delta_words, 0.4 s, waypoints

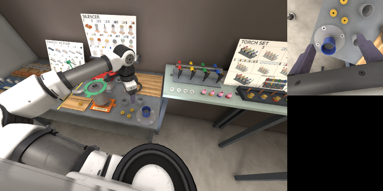R -74 400 352, -1 100 0, -43 0 90, 80. Base. Head 11 49. Camera 610, 0 75 66, 100 0 0

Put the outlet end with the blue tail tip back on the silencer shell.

R right 89 down 24 near 7 cw 19 B500500500 E500500
